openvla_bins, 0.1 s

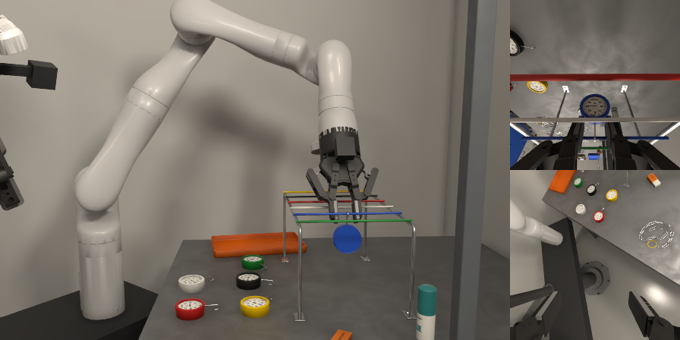R -286 10 515, 9 81 57, 59 42 -69, 85. L 162 71 825, 2 93 -37, 100 -1 1, 30. Camera 355, -1 -99 -15

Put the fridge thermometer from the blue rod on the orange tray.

128 128 128 128 128 128 255 128 128 128 128 126 128 0
